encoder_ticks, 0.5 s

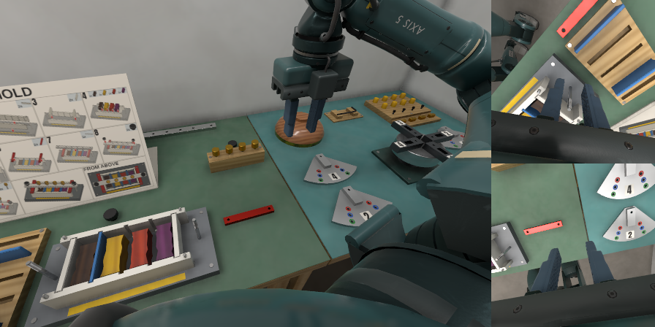R joints 100 74 -71 124 -71 112 -110, 328 -309 239, 0 -1 -100, -27 -96 1, 36. L joints 122 56 -124 119 -77 76 -15, 392 238 126, 0 -1 -100, 95 30 0, 26. Torso joints 393. Base. Camera 99 -44 465, 61 -39 -69, -53 -85 0
3182,2890,1237,3463,1237,3319,792,36,3441,2680,641,3406,1172,2908,1872,26,393,0,0,2048

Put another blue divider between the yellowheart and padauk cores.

3180,2892,1236,3463,1235,3317,791,36,3368,2823,656,3380,1083,2936,1383,26,394,0,0,2048
